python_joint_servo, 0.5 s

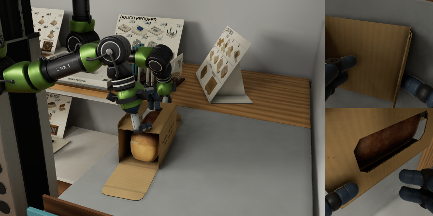R joints -16 -7 118 -8 -95 -68, 467 -53 141, 32 60 -74, -8 79 60, 46, tips 0 -32 129, 12 31 130, -12 31 131. L joints -9 -9 104 -29 -99 -76, 410 200 22, 10 -18 -98, -12 97 -19, 58, tips 0 33 130, 12 -37 147, -12 -47 146. Torso joints 747. Base. Camera 797 -861 548, -32 86 -40, 93 36 2
right.servo_j([-0.283, -0.128, 2.062, -0.133, -1.658, -1.180])
right.gripper.move(0.046)
right.move_thumb(0.000, -0.032, 0.129)
right.move_index(0.012, 0.031, 0.130)
right.move_middle(-0.012, 0.031, 0.131)
left.servo_j([-0.156, -0.165, 1.820, -0.511, -1.721, -1.322])
left.gripper.move(0.058)
left.move_thumb(0.000, 0.033, 0.130)
left.move_index(0.012, -0.037, 0.147)
left.move_middle(-0.012, -0.047, 0.146)
torso.move(0.747)
base.move(0.000, 0.000, 0.000)

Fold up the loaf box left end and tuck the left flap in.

right.servo_j([-0.275, -0.132, 2.045, -0.118, -1.639, -1.182])
right.gripper.move(0.058)
right.move_thumb(0.000, -0.045, 0.133)
left.servo_j([0.221, -0.338, 1.900, 0.009, -1.312, -1.424])
left.gripper.move(0.054)
left.move_thumb(0.000, 0.033, 0.129)
left.move_index(0.012, -0.029, 0.146)
left.move_middle(-0.012, -0.048, 0.146)
